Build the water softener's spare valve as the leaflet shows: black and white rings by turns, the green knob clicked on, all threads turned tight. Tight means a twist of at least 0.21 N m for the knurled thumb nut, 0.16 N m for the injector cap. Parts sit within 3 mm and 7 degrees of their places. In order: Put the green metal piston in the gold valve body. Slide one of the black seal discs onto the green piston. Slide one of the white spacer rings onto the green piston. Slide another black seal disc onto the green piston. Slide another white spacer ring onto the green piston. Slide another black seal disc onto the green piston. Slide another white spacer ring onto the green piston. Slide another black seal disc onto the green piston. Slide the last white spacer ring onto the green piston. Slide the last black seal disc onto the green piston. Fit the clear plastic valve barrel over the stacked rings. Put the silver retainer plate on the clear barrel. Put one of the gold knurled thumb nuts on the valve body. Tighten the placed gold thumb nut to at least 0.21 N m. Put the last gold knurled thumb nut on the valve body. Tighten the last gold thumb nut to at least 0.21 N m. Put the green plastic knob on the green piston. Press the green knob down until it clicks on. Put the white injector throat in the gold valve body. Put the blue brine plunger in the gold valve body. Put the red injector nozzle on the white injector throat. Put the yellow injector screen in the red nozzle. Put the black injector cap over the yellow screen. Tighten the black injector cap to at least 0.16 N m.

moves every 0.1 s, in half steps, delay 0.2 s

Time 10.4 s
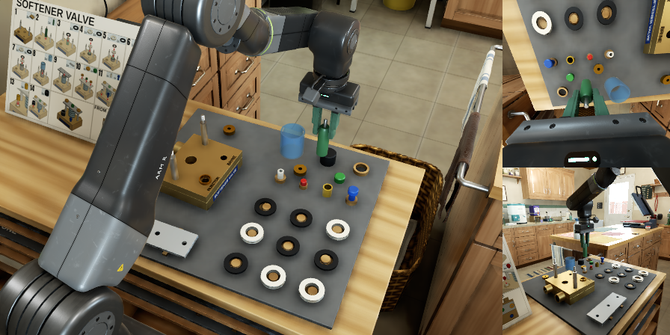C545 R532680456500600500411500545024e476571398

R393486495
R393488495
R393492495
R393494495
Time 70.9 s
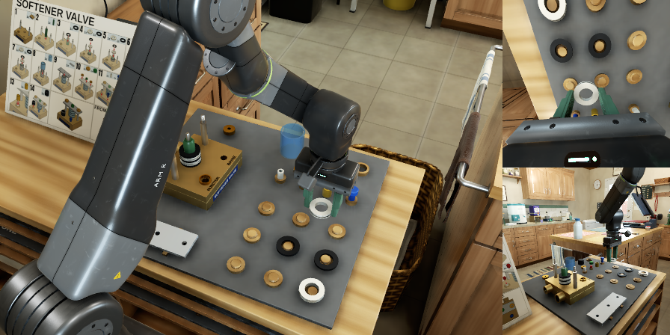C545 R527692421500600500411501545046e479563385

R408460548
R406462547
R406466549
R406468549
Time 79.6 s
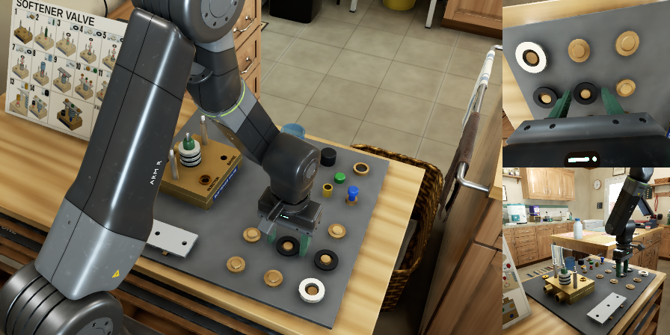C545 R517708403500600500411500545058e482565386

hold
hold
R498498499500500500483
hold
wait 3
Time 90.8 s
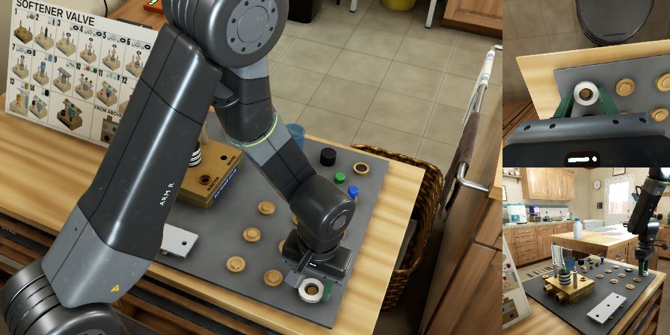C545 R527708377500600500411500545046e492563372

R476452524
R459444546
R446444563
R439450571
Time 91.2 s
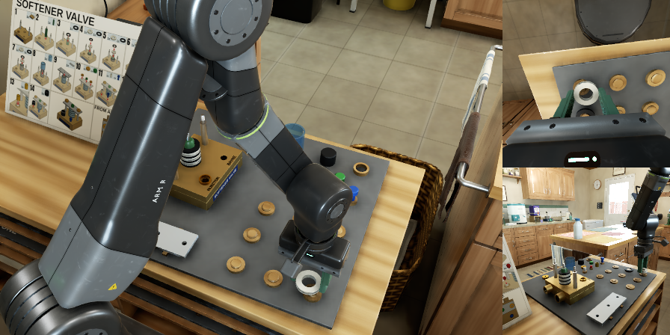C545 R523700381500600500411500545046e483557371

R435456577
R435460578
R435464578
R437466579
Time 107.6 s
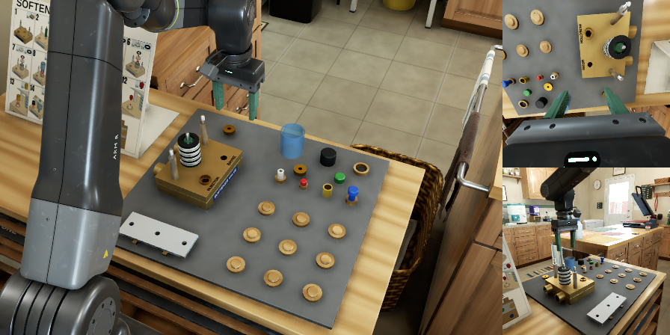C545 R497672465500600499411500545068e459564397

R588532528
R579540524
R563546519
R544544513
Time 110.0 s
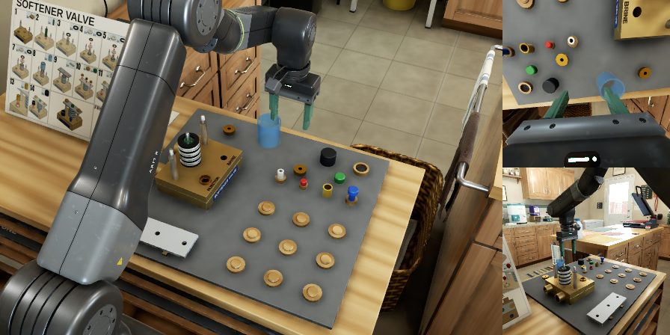C545 R519687477500600500411500545068e472582412

R466510521
R480512511
R491512503
R496508501
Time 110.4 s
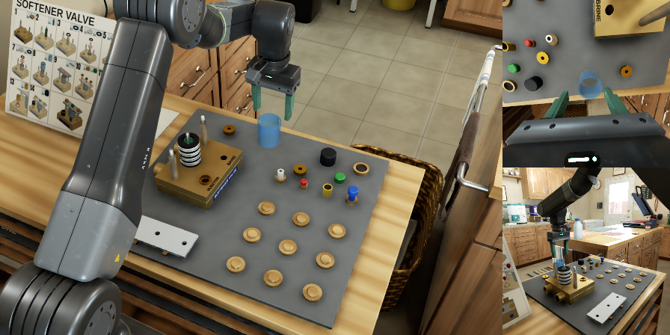C545 R510689483500600499411500545068e468584415

R498504499
hold
hold
hold
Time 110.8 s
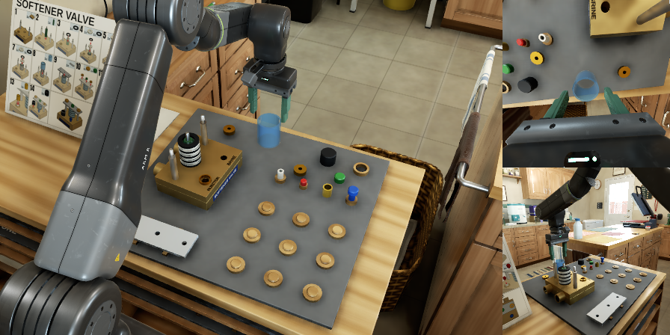C545 R510691484500600500411500545068e468585415

R501516498
R501530498
R499534498
R499528498
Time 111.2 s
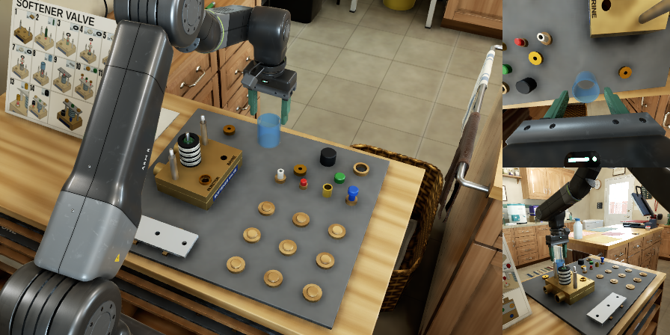C545 R510695484500600500411500545068e468587416

R499520498
R501514498
R501508498
R499504498
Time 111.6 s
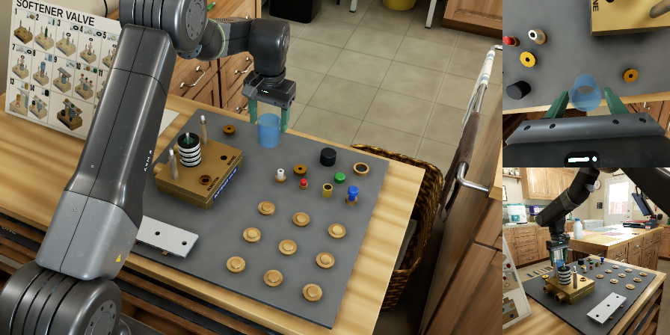C545 R510700484500600500411500545068e469589418

hold
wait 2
R501498498500500500484
hold
hold
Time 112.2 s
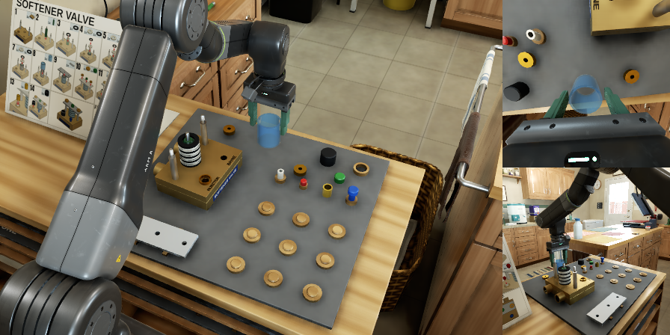C545 R510700484500600500411500545068e469590418

hold
hold
hold
R498486499502500501495
R497464497
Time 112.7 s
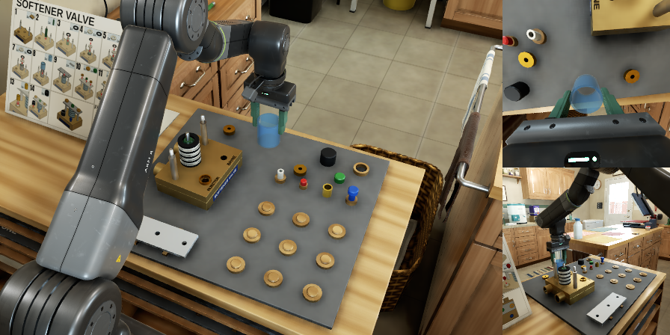C545 R510700484500600499411500545056e469590418

R492438491
R481414486
R465404477
R452406467
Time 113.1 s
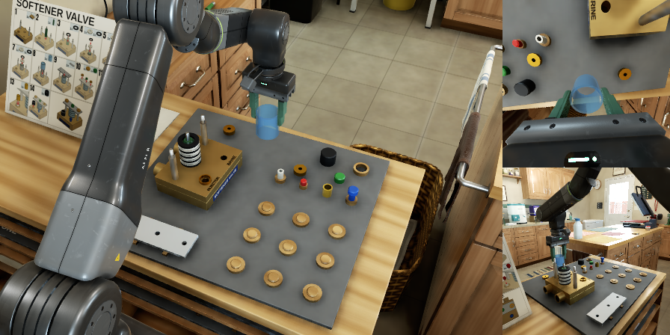C545 R507685482500600501411500545056e466582413

R439418459
R429430451
R420444447
R415458443
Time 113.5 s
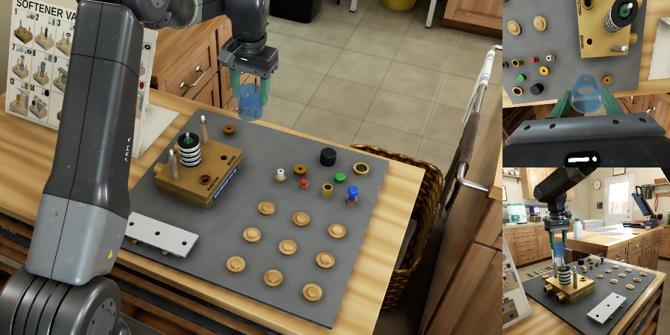C545 R495669474500600501411500545056e457566401

R413472441
R415482443
R425494450
R443506460
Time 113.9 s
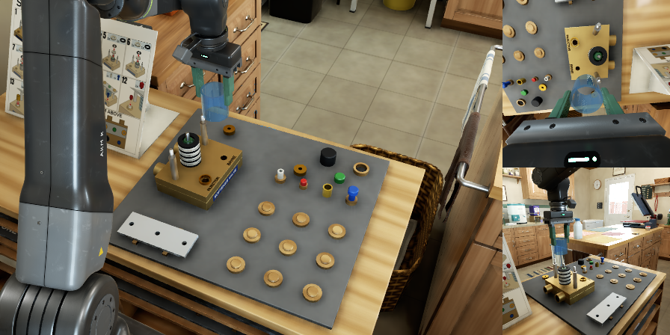C545 R475663462500600501411500545056e447555388

R461512471
R478514483
R490512491
R495508494
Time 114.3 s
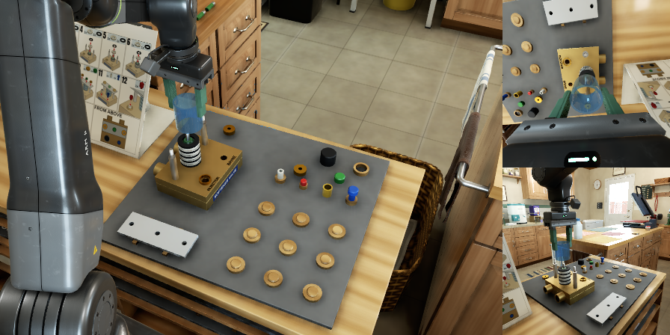C545 R466665456500600500411500545056e443553384

R499504498
hold
R501500498
hold
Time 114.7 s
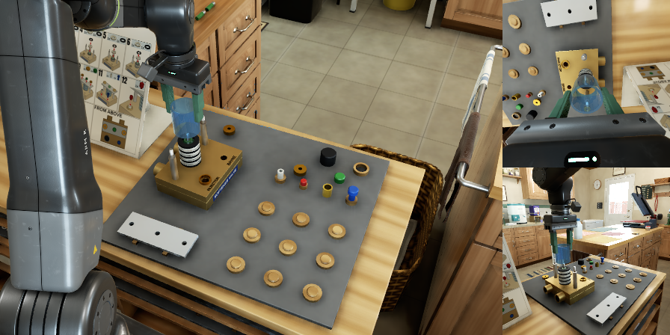C545 R465667456500600500411500545056e443553384

hold
hold
R499514496
R499532496
R499536498
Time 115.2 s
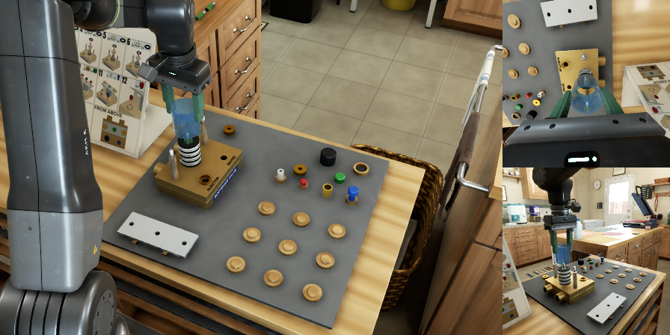C545 R465668455500600500411500545056e443553385

R501534498
R501538496
R501546496
R499548498
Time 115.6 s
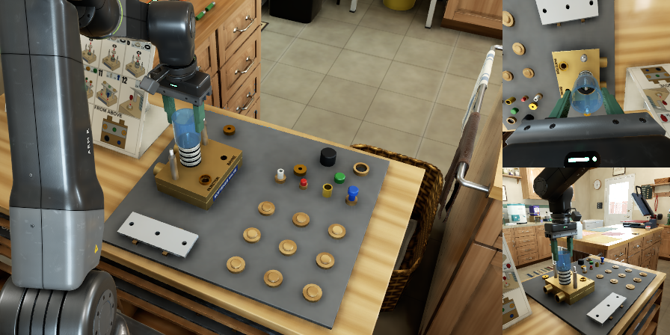C545 R465677455500600500411500545056e443556390

R499544498
R499534498
R501520498
R501510498
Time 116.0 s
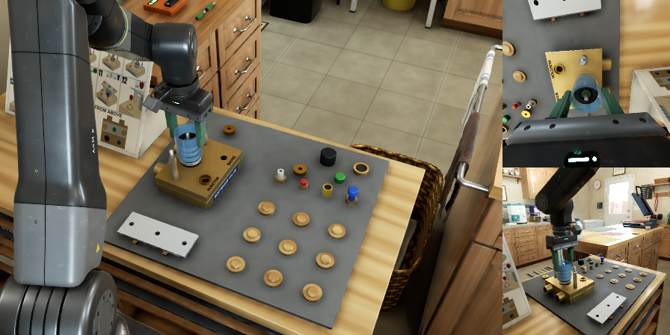C545 R465686455500600500411500545056e444560396

R501504498
R501502498
hold
hold
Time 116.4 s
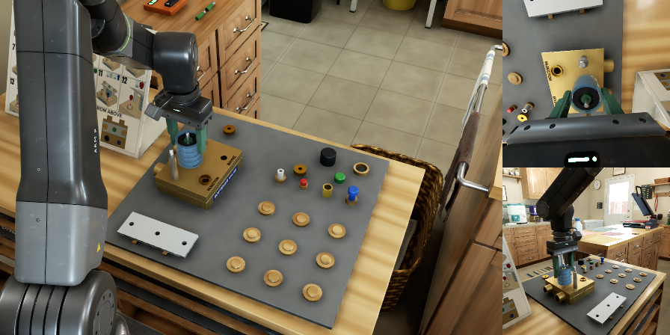C545 R465689455500600500411500545056e444561397

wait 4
R501500498500500500513
hold
hold
hold
R501486496
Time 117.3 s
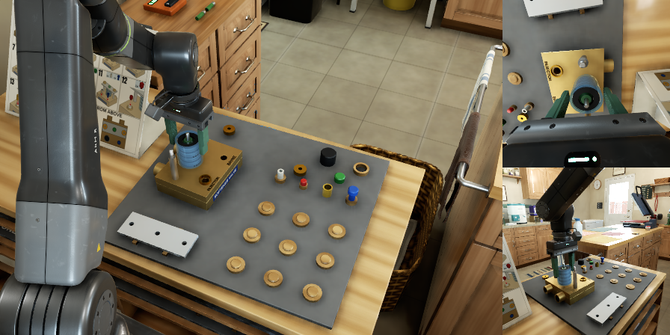C545 R465689455500600500411500545069e444561397

R499466496500502500500
R497444489500510500500
R494428477500520500500
R491432466500528500500
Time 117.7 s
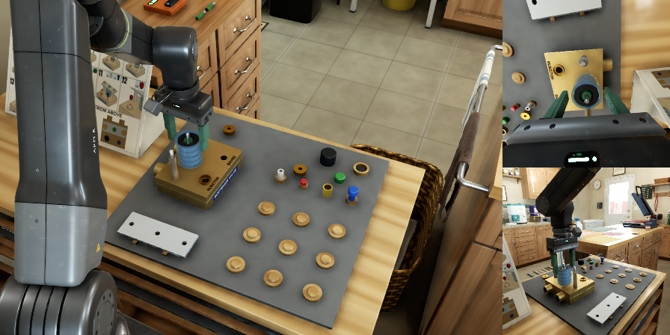C545 R465682454500600500412500548069e443558392

R490450464500532500500
R490470464500534500500
R491482462500536500500
R489488461500536500500
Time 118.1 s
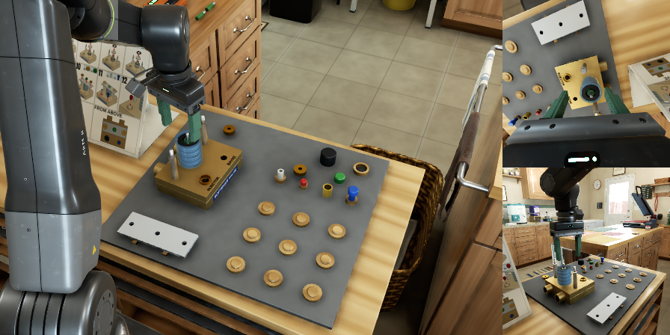C545 R463670446500600500428500570069e442551381

R489494461500536500500
R489500461500536500500
R489504461500536500500
R489508461500536500500
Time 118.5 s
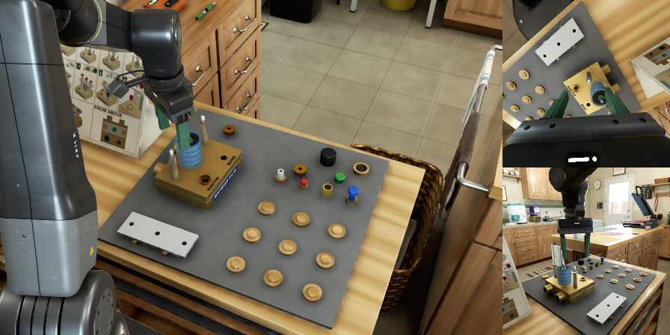C545 R460670438500600500450500587069e440548374

R489512461500536500500
R489516461499536502500
R489518461499536502500
R489520461500534500500
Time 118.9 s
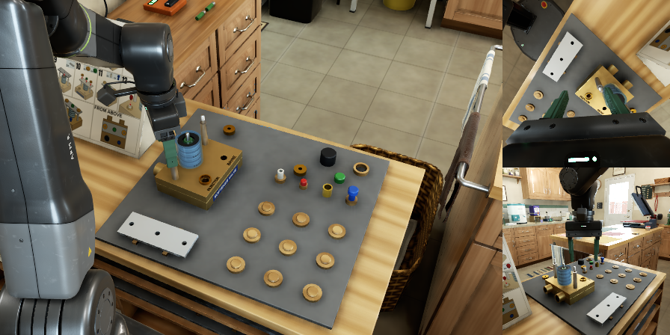C545 R458672431500600500473500596069e439546370

R489524461500534500500
R489530461500536500500
R490534464500536500500
R490540464500536500500
